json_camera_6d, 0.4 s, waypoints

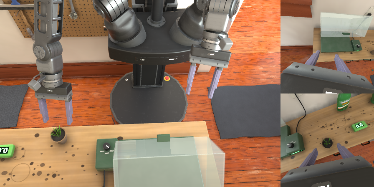R -304 95 759, -6 89 45, -100 -9 3, 78. L 192 -5 671, -13 90 41, -98 -18 9, 60. Camera 804, 2 -53 -85
{"right": {"position": [-0.304, 0.095, 0.759], "rotation": [-0.065, 0.446, -0.893, -0.996, -0.086, 0.030], "gripper": 0.078}, "left": {"position": [0.192, -0.005, 0.671], "rotation": [-0.158, 0.386, -0.909, -0.979, -0.182, 0.092], "gripper": 0.060}}

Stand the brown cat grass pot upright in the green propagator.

{"right": {"position": [-0.308, 0.127, 0.776], "rotation": [-0.066, 0.446, -0.893, -0.996, -0.087, 0.031], "gripper": 0.075}, "left": {"position": [0.192, -0.005, 0.671], "rotation": [-0.158, 0.385, -0.909, -0.979, -0.182, 0.093], "gripper": 0.060}}
